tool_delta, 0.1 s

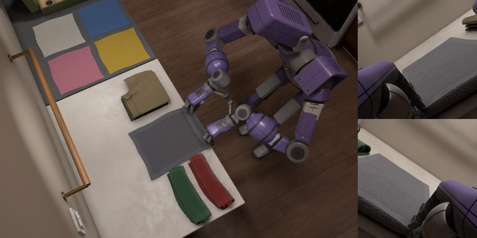R 59 1582 814, -27 95 -18, -85 -32 -43, 0, tips 16 37 125, 22 50 126, 2 48 125, -12 47 122. L 132 1583 673, -30 95 -12, 84 32 43, 0, tips 14 -38 124, 20 -53 126, 4 -52 125, -13 -47 121. Base. Camera 2415, 0 90 44, 100 0 0

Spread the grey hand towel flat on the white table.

R500503499513499500500t503532485i497481491m502492496r500501500 L500497499487500499500t505472487i500519491m501509495r500500500 B500500500
